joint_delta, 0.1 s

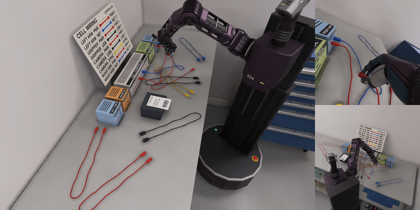R joints 133 30 121 101 -16 39 -48, 168 -574 92, 1 -18 -98, -100 -6 0, 7, tips 13 29 104, 21 48 105, 5 48 105, -8 34 48, -18 34 44. Torso joints 633. Base. Camera 993 237 831, -45 -51 -73, -74 67 0

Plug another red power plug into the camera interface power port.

R501504499505439406437493t502514495i498493497m500493497r500500500l500500500 B500500500
